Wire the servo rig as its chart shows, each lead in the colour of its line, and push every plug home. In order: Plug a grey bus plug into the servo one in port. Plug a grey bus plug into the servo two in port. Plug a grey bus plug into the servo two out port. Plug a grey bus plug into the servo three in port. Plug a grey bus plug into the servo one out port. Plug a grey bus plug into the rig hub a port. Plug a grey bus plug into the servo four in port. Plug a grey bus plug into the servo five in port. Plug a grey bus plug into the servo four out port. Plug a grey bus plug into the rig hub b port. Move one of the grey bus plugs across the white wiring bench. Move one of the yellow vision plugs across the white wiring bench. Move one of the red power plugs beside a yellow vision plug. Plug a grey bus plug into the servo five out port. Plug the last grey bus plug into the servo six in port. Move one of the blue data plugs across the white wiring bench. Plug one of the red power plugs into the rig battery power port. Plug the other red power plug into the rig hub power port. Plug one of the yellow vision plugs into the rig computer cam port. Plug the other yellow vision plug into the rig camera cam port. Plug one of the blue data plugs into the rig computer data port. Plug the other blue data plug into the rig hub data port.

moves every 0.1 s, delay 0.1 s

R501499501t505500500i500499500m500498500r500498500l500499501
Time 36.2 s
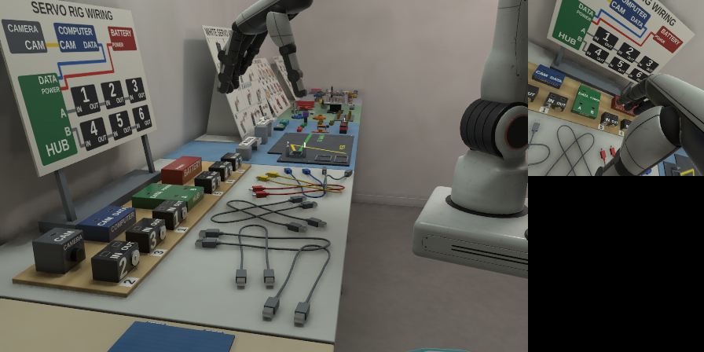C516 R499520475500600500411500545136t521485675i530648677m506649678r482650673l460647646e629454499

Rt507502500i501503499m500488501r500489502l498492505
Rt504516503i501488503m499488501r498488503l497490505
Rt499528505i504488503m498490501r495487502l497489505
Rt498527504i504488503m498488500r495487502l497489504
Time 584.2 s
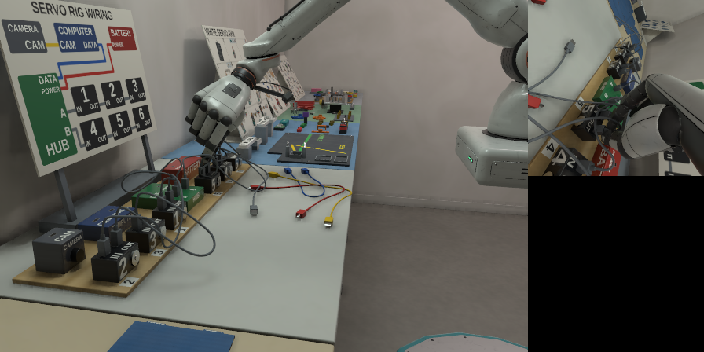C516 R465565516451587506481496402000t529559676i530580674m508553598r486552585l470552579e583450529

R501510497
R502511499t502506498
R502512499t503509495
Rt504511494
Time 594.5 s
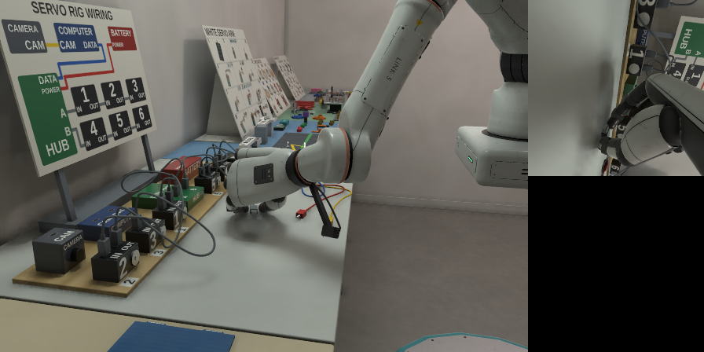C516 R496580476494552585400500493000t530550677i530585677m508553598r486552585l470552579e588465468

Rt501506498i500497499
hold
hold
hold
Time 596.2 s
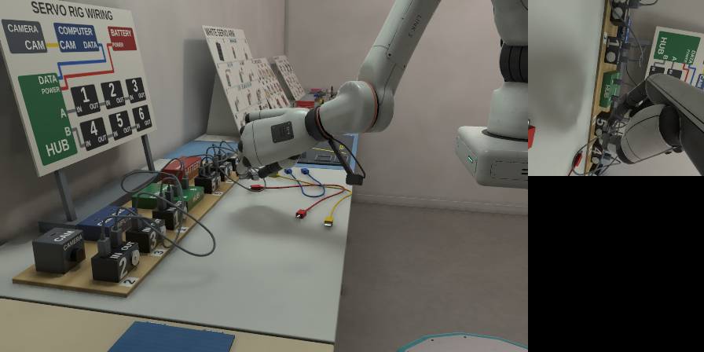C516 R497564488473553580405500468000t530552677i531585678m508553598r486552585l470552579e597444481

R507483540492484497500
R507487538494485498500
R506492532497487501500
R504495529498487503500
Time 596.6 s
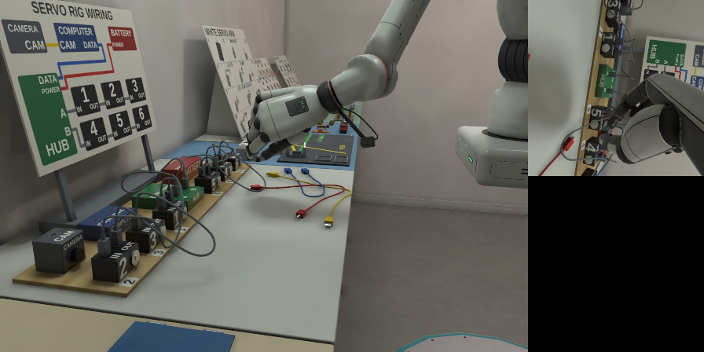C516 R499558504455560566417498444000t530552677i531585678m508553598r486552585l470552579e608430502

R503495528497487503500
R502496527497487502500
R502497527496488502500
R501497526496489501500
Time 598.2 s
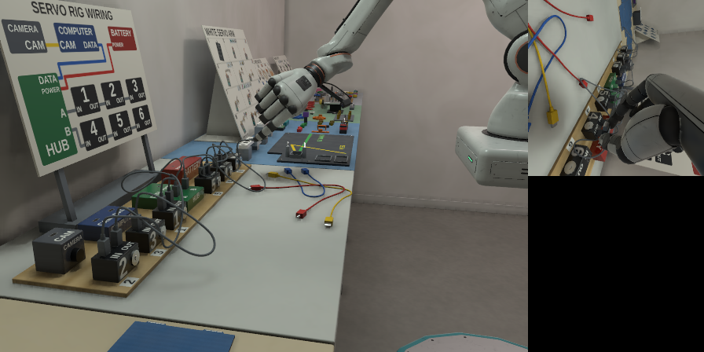C516 R497557550427568505486492401000t530552677i531586678m508553598r486552585l470552579e605435544

R497505530499481501500
R497504527501482500500
R497503525503483500500
R497503522505483500500
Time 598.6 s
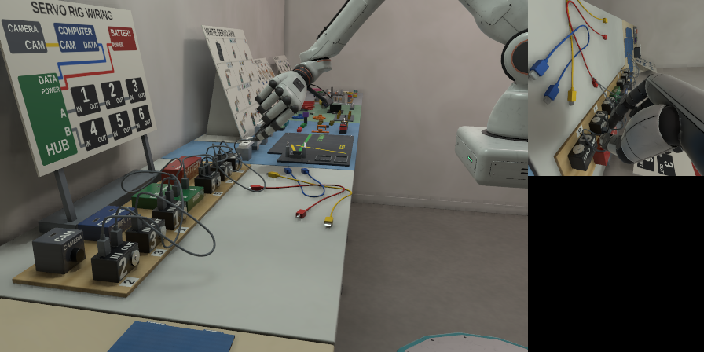C516 R496559561428568485514493401000t530552677i531586678m508553598r486552585l470552579e598447556

R495503518505483499500
R491504514504484499500
R484507508502485500500
R477510502500485501500
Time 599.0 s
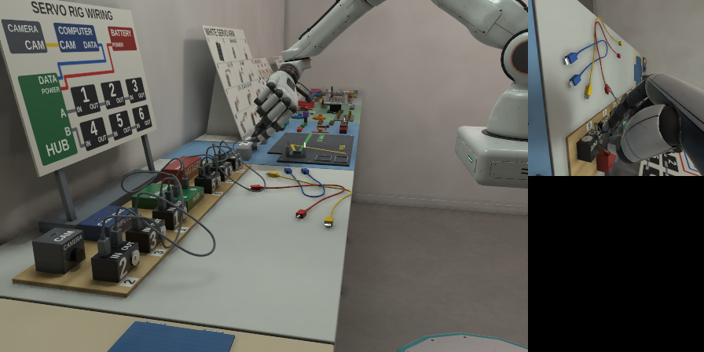C516 R493561567434570472538498407000t530552677i531586678m508553598r486552585l470552579e590460561

R474511498499486501500
R477510497500488502500
R484510497502491502500
R491513497502495502500
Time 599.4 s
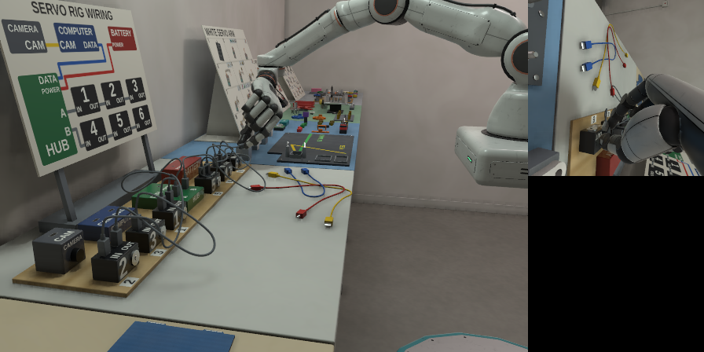C516 R485566566440570461554498416000t530552677i531586678m508553598r486552585l470552579e582476564

R496514498
R498510499
R499504499500500501500
R500501499
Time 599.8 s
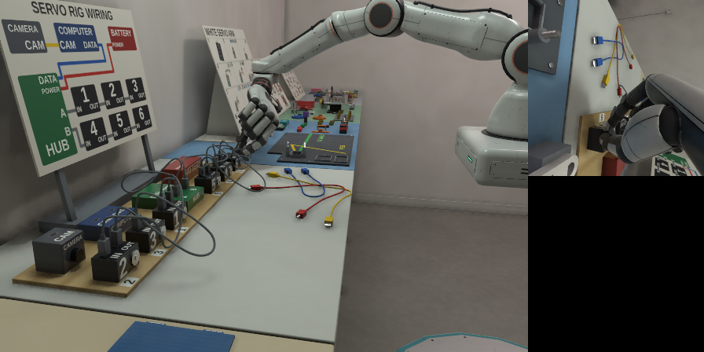C516 R483571566440569460556500417000t530552677i531585678m508553598r486552585l470552579e579484564

hold
hold
hold
hold
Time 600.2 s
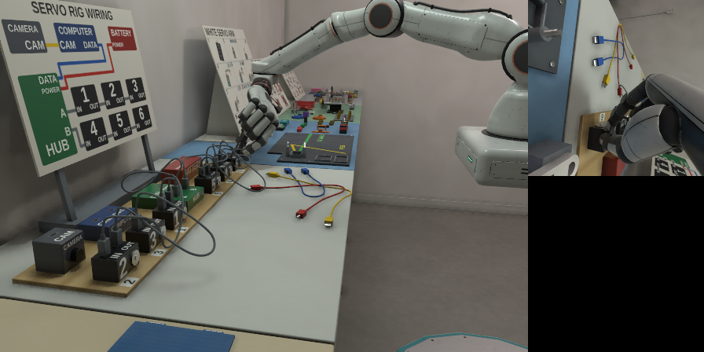C516 R483571566440569460556500417000t530553677i531585678m508553598r486552585l470552579e579484564

hold
hold
Rt496517495i499491497
Rt495525491i499489496
Rt494524491i499488496
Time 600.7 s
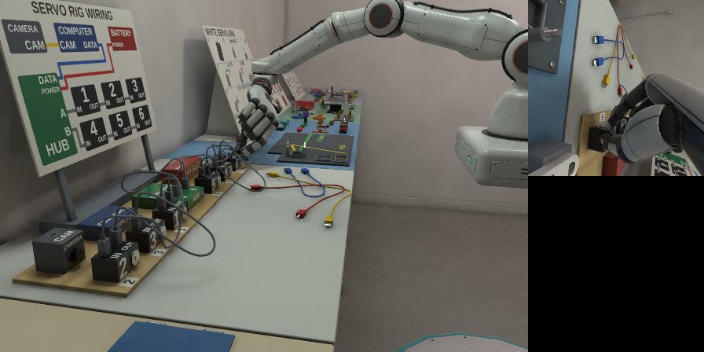C516 R483571566440569460556500417000t527555676i531586678m508553598r486552585l470552579e579484564

Rt499520492
Rt504517493i499485495
Rt509515494
Rt512515494i498485495
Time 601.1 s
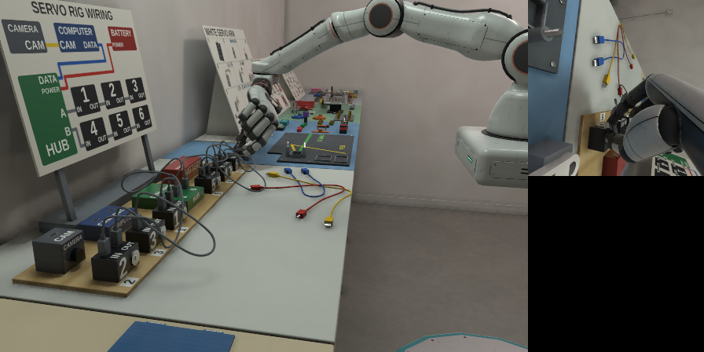C516 R483571566440569460556500417000t523558675i532588678m508553598r486552585l470552579e579484564

hold
hold
R503500503
R506500507
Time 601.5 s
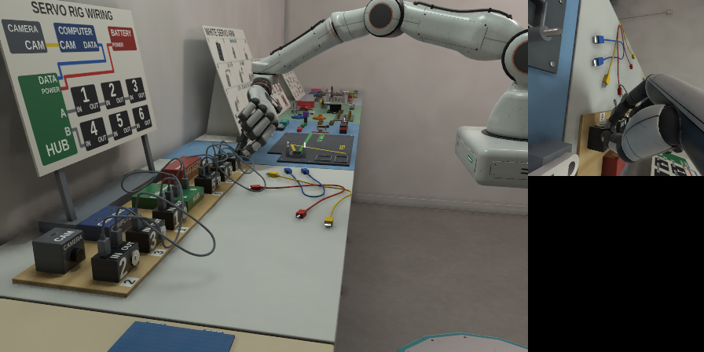C516 R483571566440569460556500417000t531557675i531588678m508553598r486552585l470552579e579484564

R505500506501500498500
R504500503502500496500
R502501500503500495500
R502502500503500496500
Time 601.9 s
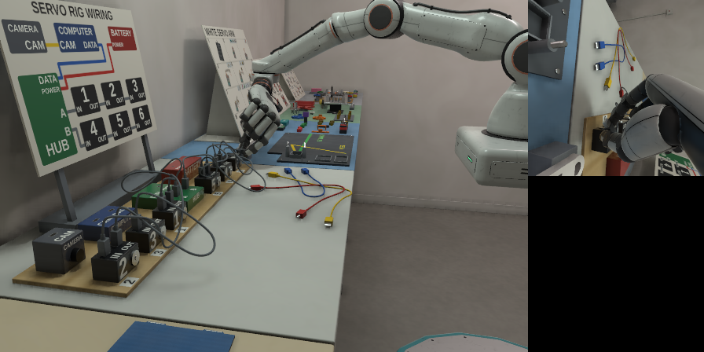C516 R485572568444573461556500417000t531557675i531588678m508553598r486552585l470552579e579485564

R501503499503500496500
R500503499503500495500
R499504498503500495500
R498503498504500496500
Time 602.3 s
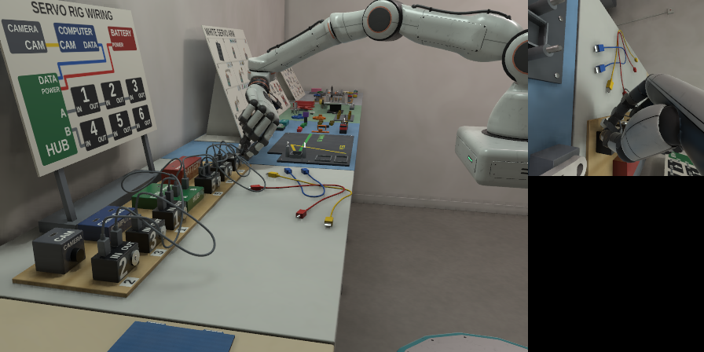C516 R485573569449578465556500417000t532558675i531589678m508553598r486552585l470552579e578486563

R498504497504500496500
R497502497503501495500
R496500497503501496500
R496500496503500496500
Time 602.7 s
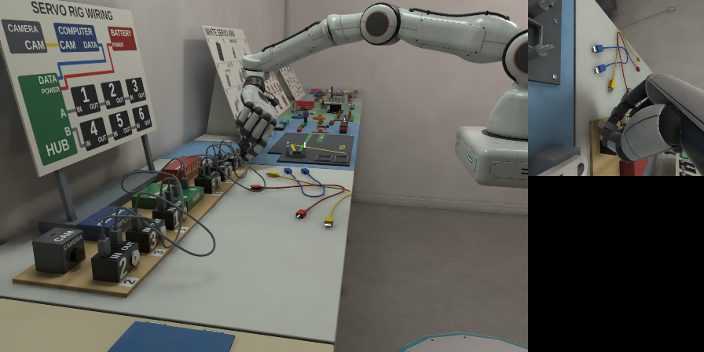C516 R484575568454583468556500417000t533558675i531589678m508553598r486552585l470552579e577488562

hold
hold
hold
hold
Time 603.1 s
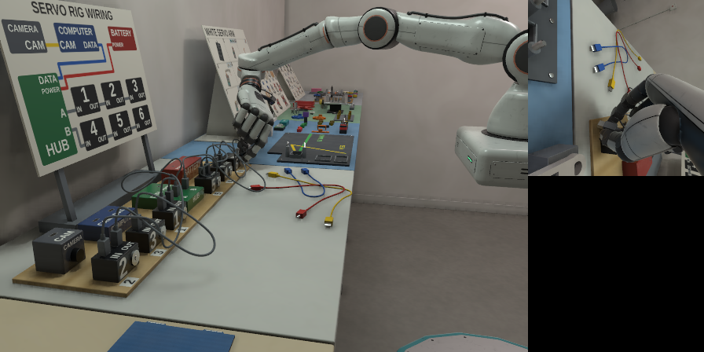C516 R483575567456585470556500417000t534559674i531589678m508553598r486552585l470552579e575491561

hold
hold
hold
R500499499
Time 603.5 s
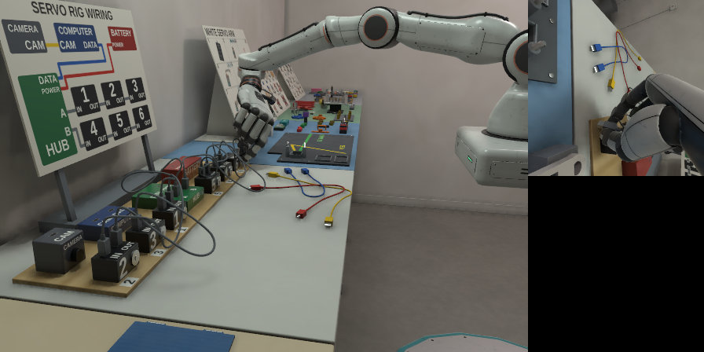C516 R484575567456585470556500417000t534560674i531589678m508553598r486552585l470552579e575491561

hold
hold
hold
R506494502499502500500
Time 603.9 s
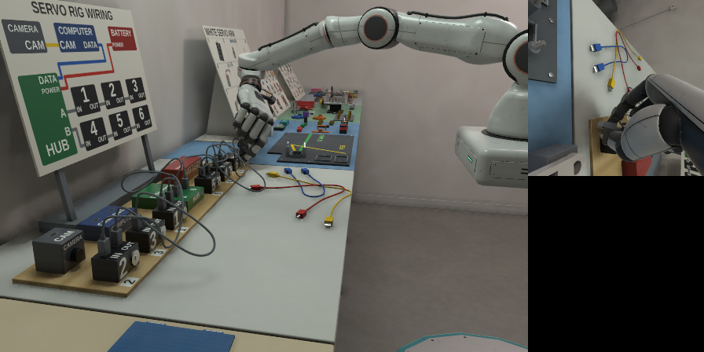C516 R483575567456585470556500417000t534560674i531588678m508553598r486552585l470552579e575491561

R511489505498505501500
R510484505496509502500
R506483502494513502500
R504482501494515503500
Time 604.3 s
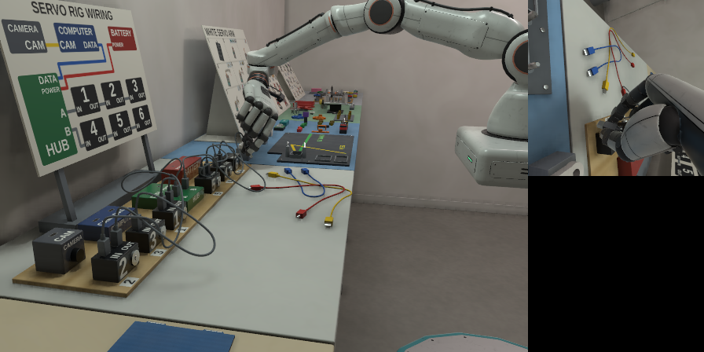C516 R486569569450582472544496410000t534560674i531589678m508553598r486552585l470552579e580478562

R504481501495516503500
R504479500496517503500
R503479499497517503500
R500482495498516504500
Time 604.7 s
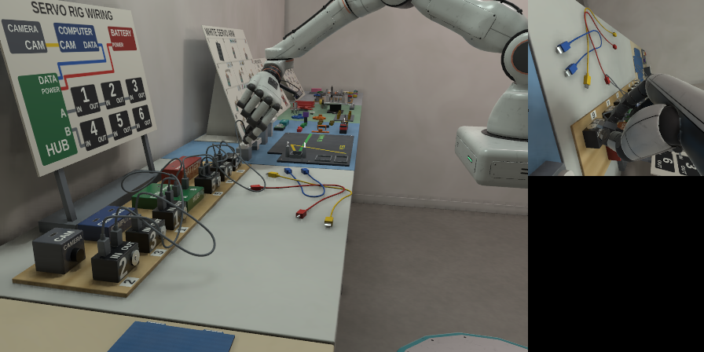C516 R486562570441578479523492403000t534559674i531589678m508553598r486552585l470552579e586465562

R496487490499515504500
R489492483501516504500
R483496477503516503500
R482498475504514503500
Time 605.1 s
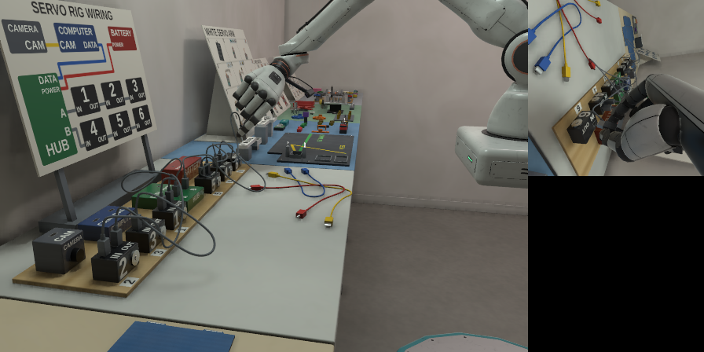C516 R482557565434575495499492400000t534559674i531589678m508553598r486552585l470552579e593452556

R483500477505512503500
R488504483505509502500
R492509488504506501500
R496515494
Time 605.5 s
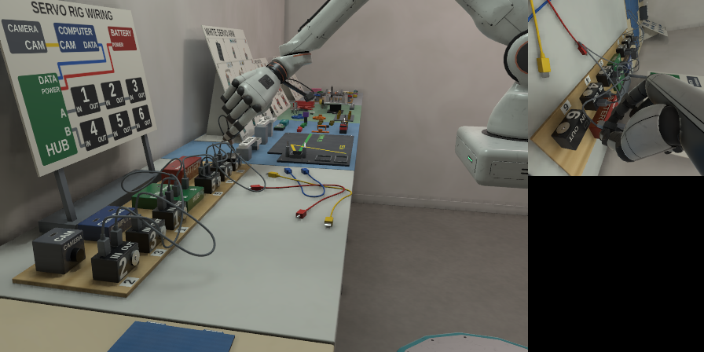C516 R475559557432572512482499402000t534559674i531589678m508553598r486552585l470552579e593445546

R499517497
R501511499500500501500
hold
R501499500
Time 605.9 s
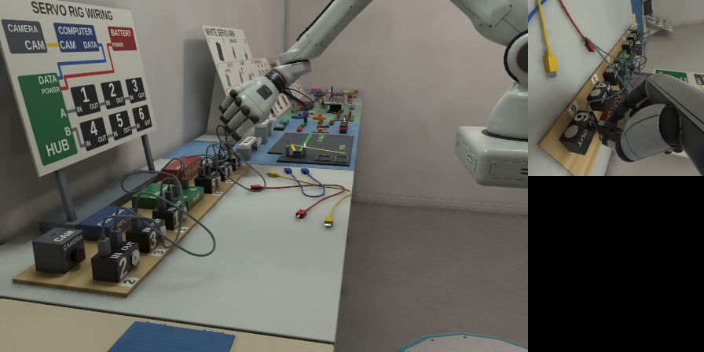C516 R475564557432572513481500402000t534559674i531589678m508553598r486552585l470552579e591447546

hold
hold
hold
R501500500501497504500
R502501500502494507500
